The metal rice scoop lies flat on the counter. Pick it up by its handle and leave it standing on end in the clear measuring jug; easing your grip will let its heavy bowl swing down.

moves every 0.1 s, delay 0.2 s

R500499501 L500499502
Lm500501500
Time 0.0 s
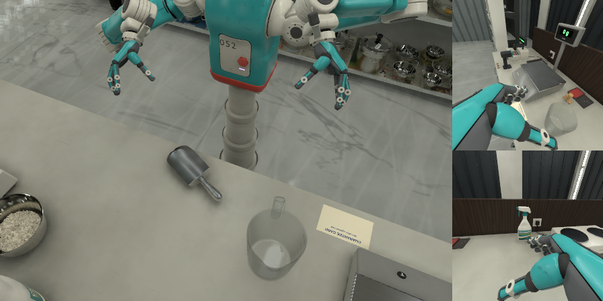C553 R455617382541562433417495445063t510492581i514569582m503570583r492570580l481569568e430631447 L543600356454561436412481544063t510508581i514431582m503430583r492430580l481431568e590584407

Li499500500m500513499r500507501l500501501
R500500502 L501500501i497500500m500529490r500528496l501516505
Li497500500m501536475r501541478l504536497
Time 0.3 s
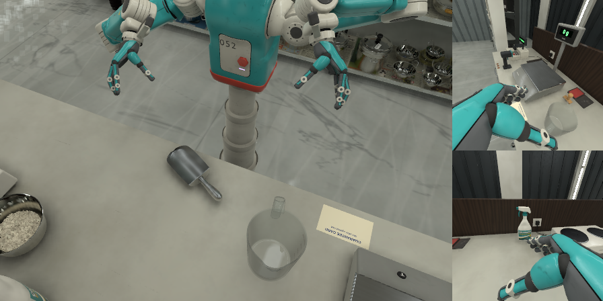C553 R455617382541562433417495445063t510492581i514569582m503570583r492570580l481569568e430631447 L543600356454561436412481544063t510508581i514431582m503431583r492430580l481431568e590584407

Li497500500m501525472r502533465l505540478
Lm501511480r501514472l503524470
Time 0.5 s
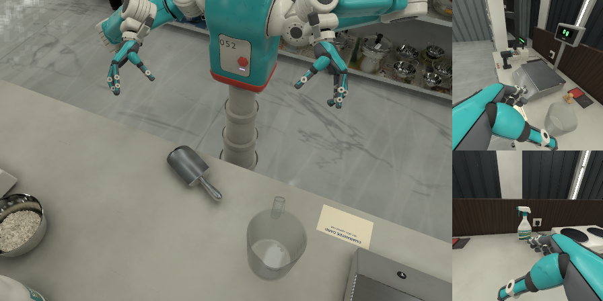C553 R455617382541562433417495445063t510492581i514569582m503570583r492570580l481569568e430631447 L543600356454561436412481544056t510508581i512431582m503453577r492450579l482442572e590584407

Ll501506476
Lm500501495l500500491
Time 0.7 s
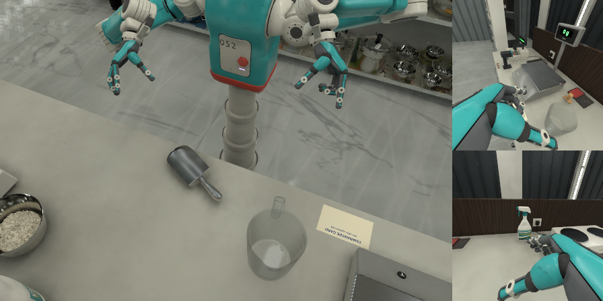C553 R455617382541562433417495445063t510492581i514569582m503570583r492570580l481569568e430631447 L543600356454561436412481544048t510508581i511431582m503468560r493472559l485468564e590584407

Lr500500498
L501500501l500500499
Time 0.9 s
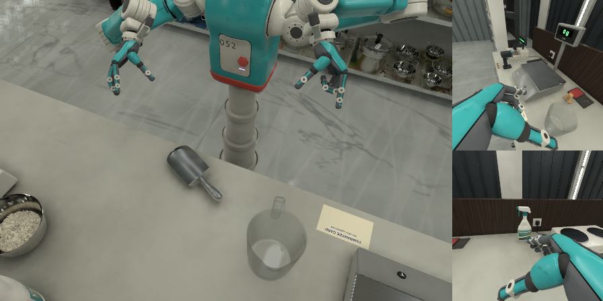C553 R455617382541562433417495445063t510492581i514569582m503570583r492570580l481569568e430631447 L543600356454561436412481544047t510508581i510431582m504471552r493474547l486475542e590584407

L504501499502501500500l500499498
L510504497505502500500r500500499
L516509493508504501500r500500499e510516500
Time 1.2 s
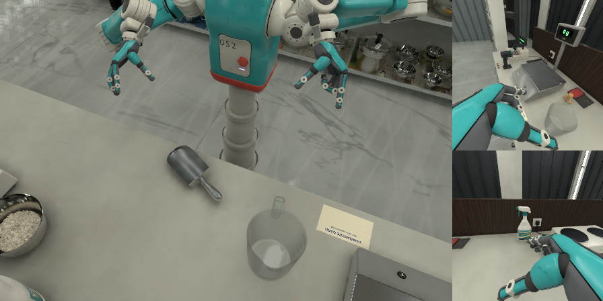C553 R455617382541562433417495445063t510492581i514569582m503570583r492570580l481569568e430631447 L543600356454561436412481544047t510508581i510431582m504471549r493474545l486475541e590584407

L520516490510507502500r500500499e512523500
L521523488512512502500e512530498
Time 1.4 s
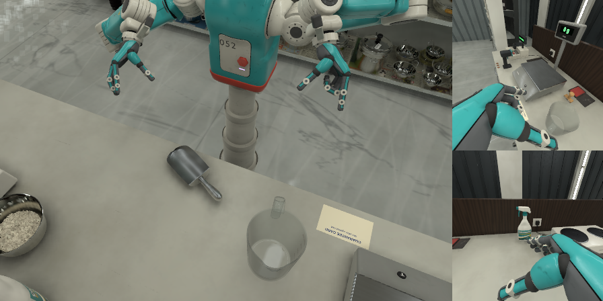C553 R455617382541562433417495445063t510492581i514569582m503570583r492570580l481569568e430631447 L545601355454564438413479544047t510508581i510431582m504471549r493474545l486474540e591586406

L517530487514518503500e509535494
L509537486515524504500e506542490
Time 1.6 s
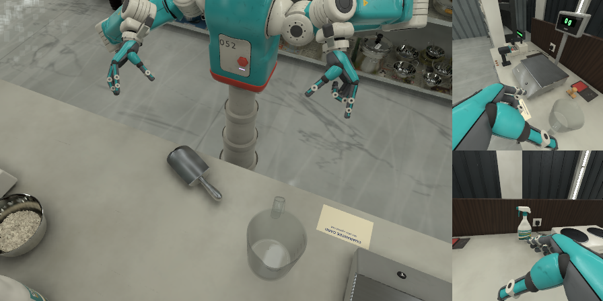C553 R455617382541562433417495445063t510492581i514569582m503570583r492570580l481569568e430631447 L548604353450567445415475547047t510508581i510431582m504471549r493474544l486474539e593591407

L497544486513531504500
L482548488510538503500
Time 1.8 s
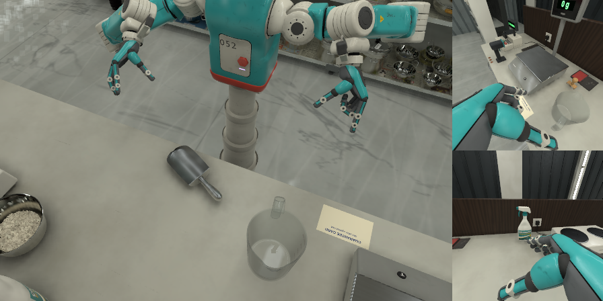C553 R455617382541562433417495445063t510492581i514569582m503570583r492570580l481569568e430631447 L552610350443571459422468554047t510508581i510431582m504471549r493474544l486474539e596599406

L467548491506544502500e483541476
L452544494501548502500e474536472
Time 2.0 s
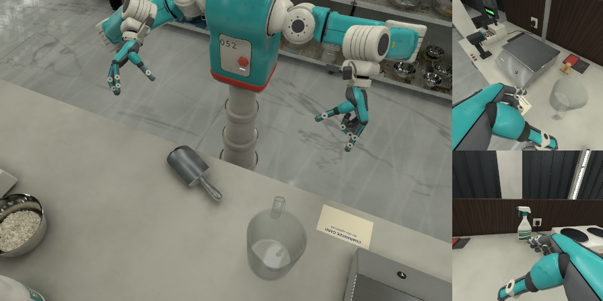C553 R455617382541562433417495445063t510492581i514569582m503570583r492570580l481569568e430631447 L552619347434572479436460565047t510508581i510431582m504471549r493474544l486474539e596609402

L440539498496551501500e465531468
L434532503491552499500e459524468
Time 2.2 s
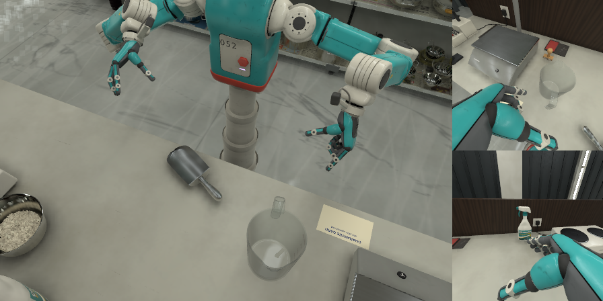C553 R455617382541562433417495445063t510492581i514569582m503570583r492570580l481569568e430631447 L547627345430571498452455576047t510508581i510431582m504471549r493474544l486474539e593617398

L433524508487551498500e456516471
L437518512485548497500e456506474
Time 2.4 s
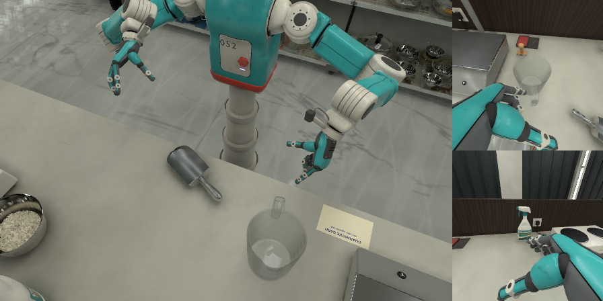C553 R455617382541562433417495445063t510492581i514569582m503570583r492570580l481569568e430631447 L533638345434570528490456589047t510508581i510431582m504471549r493474544l486474539e586624392

L444513513484543496500e459500479
L454509513484537496500e463496483
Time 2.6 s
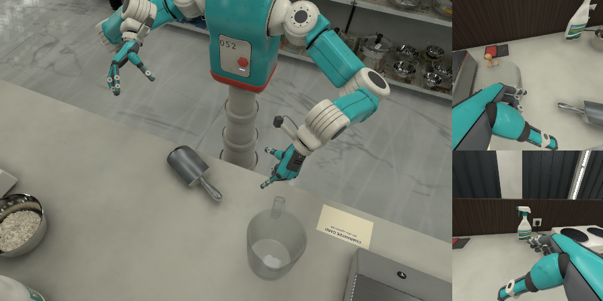C553 R455617382541562433417495445063t510492581i514569582m503570583r492570580l481569568e430631447 L520644346449574543523464590047t510508581i510431582m504471549r493474544l486474539e577627386

L465505511486530497500e469495488
L476503509490521497500e476495492
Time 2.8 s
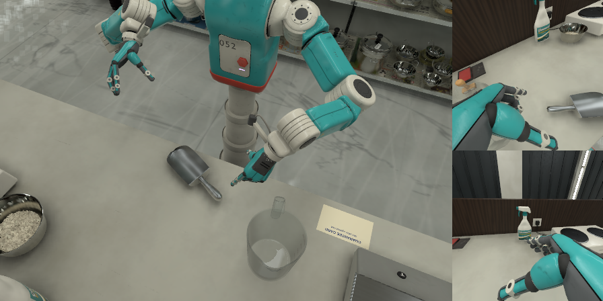C553 R455617382541562433417495445063t510492581i514569582m503570583r492570580l481569568e430631447 L508647349465580548550472582047t510508581i510431582m504471549r493474544l486474539e569627381

L486502506494513498500e484496495
L495500503497506499500
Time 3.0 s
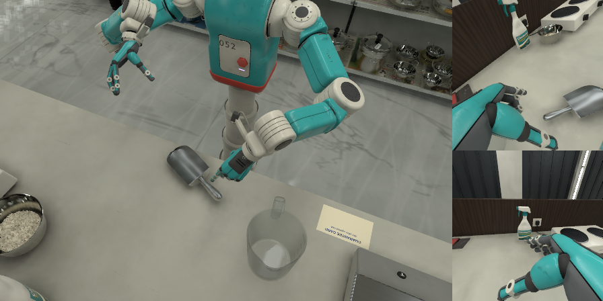C553 R454617382541562433417495445063t510492581i514569582m503570583r492570580l481569568e430631447 L500648351478586546567479571047t510508581i510431582m504471549r493474544l486474539e563626379

hold
hold
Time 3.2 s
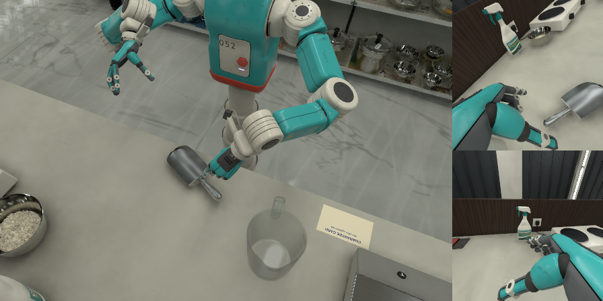C553 R454617382541562433417495445063t510492581i514569582m503570583r492570580l481569568e430631447 L497649352485589544574481564047t510508581i510431582m504471549r493474544l486474539e559625378

hold
hold
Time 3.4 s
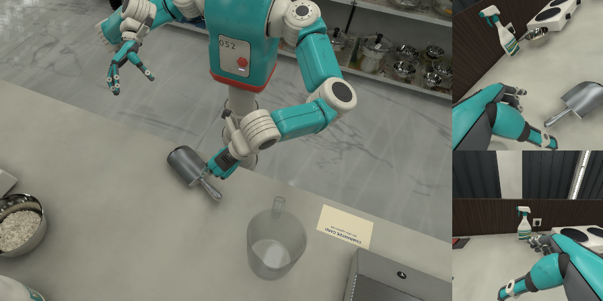C553 R454617382541562433417495445063t510492581i514569582m503570583r492570580l481569568e430631447 L497649352486589543575481563047t510508581i510431582m504471549r493474544l486474539e559625377

hold
hold
L501499503
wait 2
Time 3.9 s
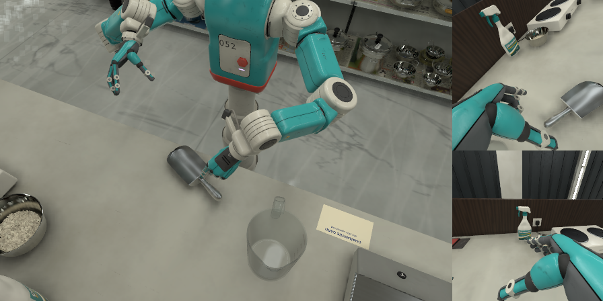C553 R454617382541562433417495445063t510492581i514569582m503570583r492570580l481569568e430631447 L497649352486589543575481563047t510508581i510431582m504471549r493474544l486474539e559625377

hold
L502510501
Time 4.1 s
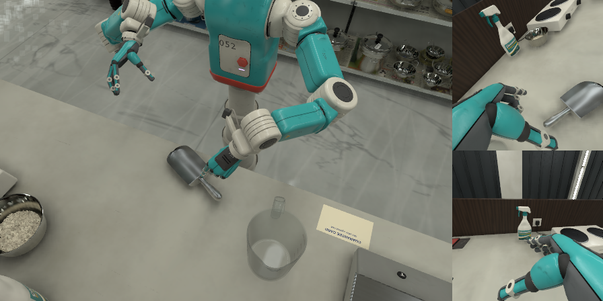C553 R455617382541562433417495445063t510492581i514569582m503570583r492570580l481569568e430631447 L497649352486589543575481564047t510508581i510431582m504471549r493474544l486474539e559625378

L502522501
L502535500500501500500
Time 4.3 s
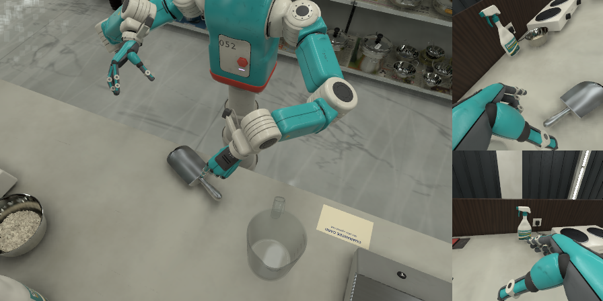C553 R454617382541562433417495445063t510492581i514569582m503570583r492570580l481569568e430631447 L497649352485589543575481564047t510508581i510431582m504471549r493474544l486474539e559625378

L502543499
L502547499500501500500
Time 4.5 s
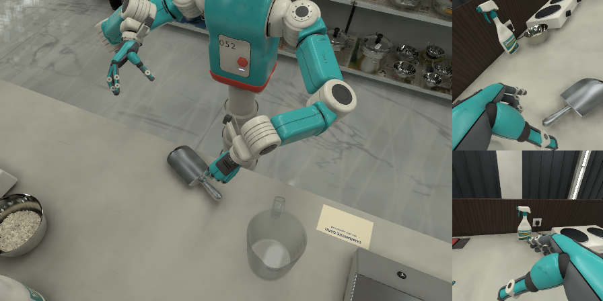C553 R454617382541562433417495445063t510492581i514569582m503570583r492570580l481569568e430631447 L497655352486589543575481563047t510508581i510431582m504471549r493474544l486474539e560627378

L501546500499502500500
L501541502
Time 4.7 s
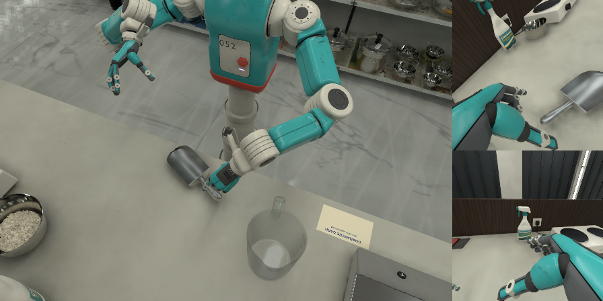C553 R455617382541562433417495445063t510492581i514569582m503570583r492570580l481569568e430631447 L497664352486589544576481563047t510508581i510431582m504471549r493474544l486474539e559631379

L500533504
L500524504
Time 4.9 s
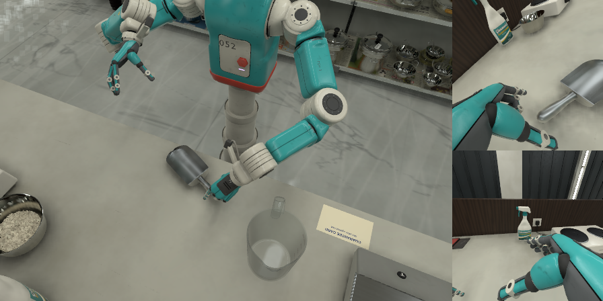C553 R455617382541562433417495445063t510492581i514569582m503570583r492570580l481569568e430631447 L497674351487589543577481562047t510508581i510431582m504471549r493474544l486474539e558635381

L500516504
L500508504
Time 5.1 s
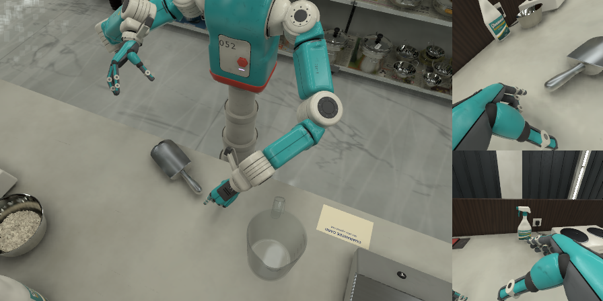C553 R454617382541562433417495445063t510492581i514569582m503570583r492570580l481569568e430631447 L497681352487589543577482562047t510508581i510431582m504471549r493474544l486474539e557638382

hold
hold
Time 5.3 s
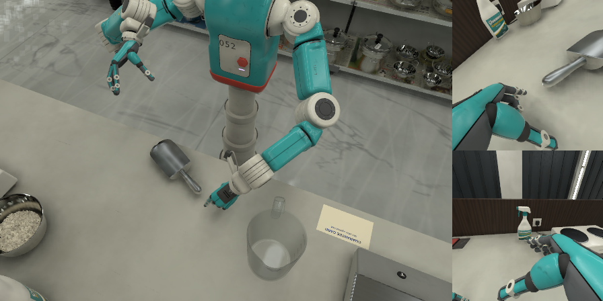C553 R454617382541562433417495445063t510492581i514569582m503570583r492570580l481569568e430631447 L497684352487589543577482562047t510508581i510431582m504471549r493474544l486474539e556640383

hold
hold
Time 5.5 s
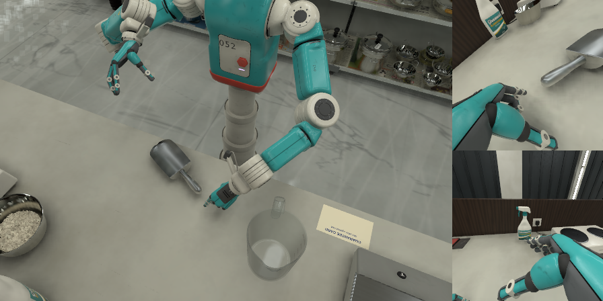C553 R454617382541562433417495445063t510492581i514569582m503570583r492570580l481569568e430631447 L497684353487589543577482562047t510508581i510431582m504471549r493474544l486474539e556640383

L496497501501500501500
L489496501
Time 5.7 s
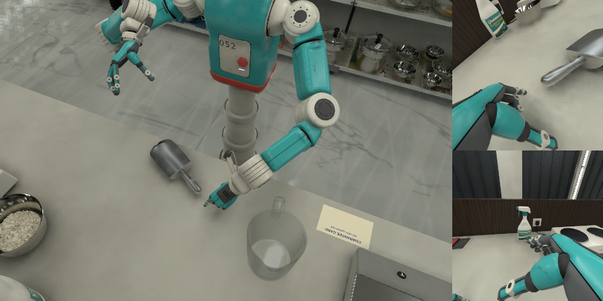C553 R454617382541562433417495445063t510492581i514569582m503570583r492570580l481569568e430631447 L497684353487589543577482562047t510508581i510431582m504471549r493474544l486474539e556640383

L483497503504499503500
L479498506506499505500
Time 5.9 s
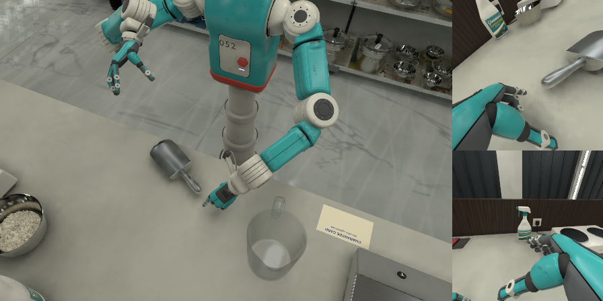C553 R455617382541562433417495445063t510492581i514569582m503570583r492570580l481569568e430631447 L496683353486589544577482561047t510508581i510431582m504471549r493474544l486474539e555640383

L481500509507499506500
L484501511506499506500
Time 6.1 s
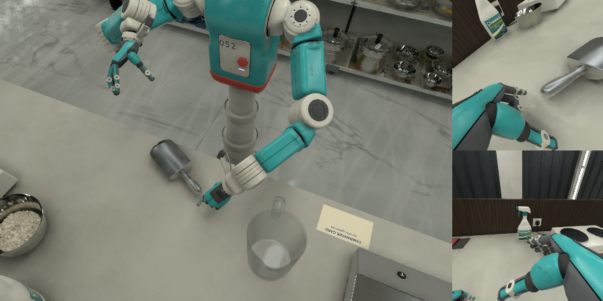C553 R454617382541562433417495445063t510492581i514569582m503570583r492570580l481569568e430631447 L492683353484587547577481561047t510508581i510431582m504471549r493474544l486474539e552640382

L489502511505499505500
L493502509504500503500
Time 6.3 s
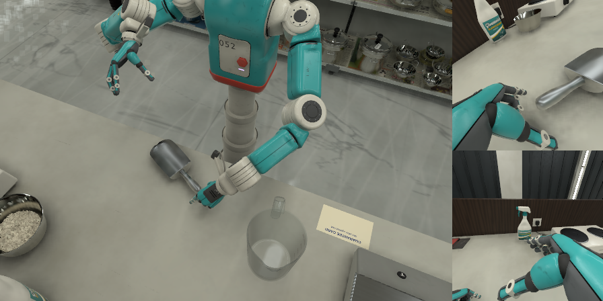C553 R454617382541562433417495445063t510492581i514569582m503570583r492570580l481569568e430631447 L487683355480584551577481561047t510508581i510431582m504471549r493474544l486474539e548641383

hold
L500499503
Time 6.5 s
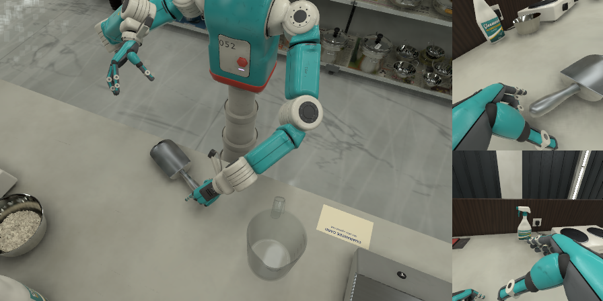C553 R454617382541562433417495445063t510492581i514569582m503570583r492570580l481569568e430631447 L485684356478582553577482561047t510508581i510431582m504471549r493474544l486474539e547642384

hold
hold
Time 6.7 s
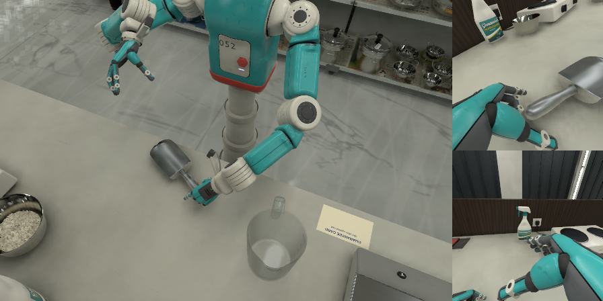C553 R454617382541562433417495445063t510492581i514569582m503570583r492570580l481569568e430631447 L484684357477580555578481560047t510508581i510431582m504471549r493474544l486474539e546642384

hold
Lt500493501i500505501
L501500502
Lt500493501i500506501
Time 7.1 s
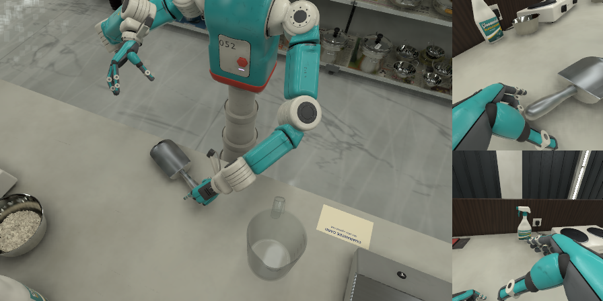C553 R454617382541562433417495445063t510492581i514569582m503570583r492570580l481569568e430631447 L484684358477580555578481560046t510507581i510431582m504471549r493474544l486474539e546642384

L501499502t500495500i500505500
Lt500496500i500504500
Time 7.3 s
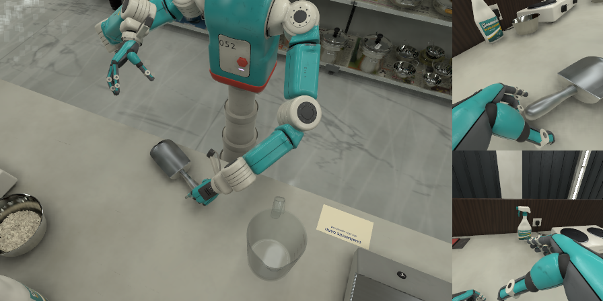C553 R454617382541562433417495445063t510492581i514569582m503570583r492570580l481569568e430631447 L484684358477581555578481560038t510502582i510436583m504471549r493474544l486474539e546642384

Li500504500
Lt500497500i500504500
Lt500497500i500504500
